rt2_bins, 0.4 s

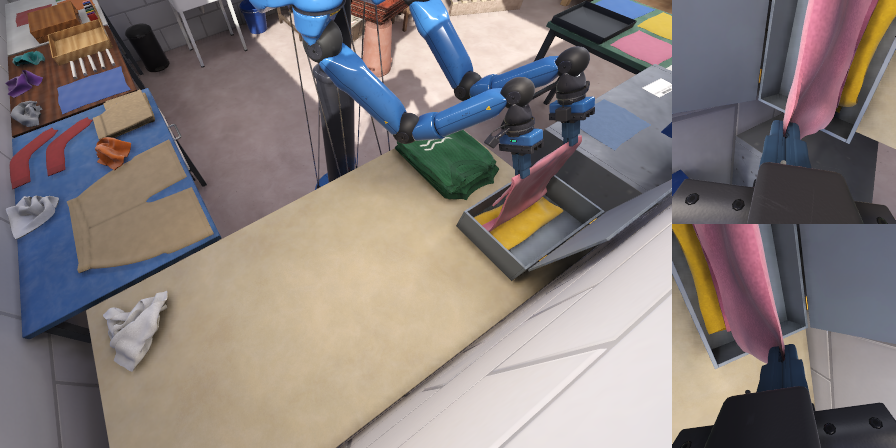R 697 -30 1101, 54 -10 -84, 82 -15 55, 4. L 735 181 1101, 54 -10 -84, -82 15 -55, 4. Base. Camera 773 -783 1792, -41 32 -85, 69 72 -6

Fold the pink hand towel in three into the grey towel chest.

0 152 123 106 129 136 129 255 152 124 106 130 137 129 255 128 128 128
